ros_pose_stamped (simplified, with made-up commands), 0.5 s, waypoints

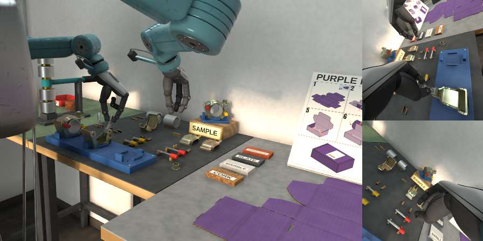R 518 -179 145, 0 1 -100, 100 0 0, 17, tips 15 31 124, 21 63 125, 4 63 125. L 437 -1 98, -17 7 -98, -71 68 17, 0, tips 18 -36 124, 18 -56 126, 6 -45 63. Base. Camera -181 -681 335, 80 55 -25, 57 -82 6
right_pose: {position: {x: 0.5181, y: -0.1793, z: 0.1452}, orientation: {x: -0.708, y: -0.706, z: -0.001, w: 0.004}}
right_gripper: {position: 0.0166}
right_thumb: {thumb_x: 0.0146, thumb_y: 0.0311, thumb_z: 0.1241}
right_index: {index_x: 0.0214, index_y: 0.0626, index_z: 0.1254}
right_middle: {middle_x: 0.0044, middle_y: 0.0629, middle_z: 0.1254}
left_pose: {position: {x: 0.4374, y: -0.0015, z: 0.0977}, orientation: {x: 0.392, y: -0.915, z: -0.067, w: 0.062}}
left_gripper: {position: 0.0000}
left_thumb: {thumb_x: 0.0176, thumb_y: -0.0362, thumb_z: 0.1240}
left_index: {index_x: 0.0181, index_y: -0.0561, index_z: 0.1260}
left_middle: {middle_x: 0.0061, middle_y: -0.0451, middle_z: 0.0630}
base: {forward: 0.0000, left: 0.0000, turn_left: 0.000}

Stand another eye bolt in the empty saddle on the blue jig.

right_pose: {position: {x: 0.5180, y: -0.1794, z: 0.1453}, orientation: {x: -0.708, y: -0.706, z: 0.000, w: 0.004}}
right_gripper: {position: 0.0173}
right_thumb: {thumb_x: 0.0147, thumb_y: 0.0310, thumb_z: 0.1241}
right_index: {index_x: 0.0214, index_y: 0.0634, index_z: 0.1251}
left_pose: {position: {x: 0.4369, y: 0.0042, z: 0.0919}, orientation: {x: 0.400, y: -0.913, z: -0.021, w: 0.079}}
left_gripper: {position: 0.0004}
left_thumb: {thumb_x: 0.0195, thumb_y: -0.0519, thumb_z: 0.1183}
left_index: {index_x: 0.0194, index_y: -0.0388, index_z: 0.1189}
left_middle: {middle_x: 0.0061, middle_y: -0.0452, middle_z: 0.0630}
